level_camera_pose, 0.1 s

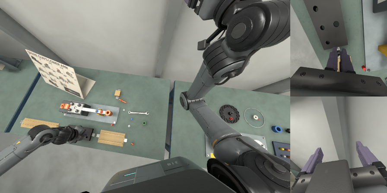R 154 154 369, -21 14 97, 98 0 21, 94. L -426 738 -36, 0 100 0, 55 0 83, 12. Base. Camera 822, 0 95 31, 100 0 0
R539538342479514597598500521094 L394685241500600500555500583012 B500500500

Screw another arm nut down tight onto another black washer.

L392681246500600500518500598000
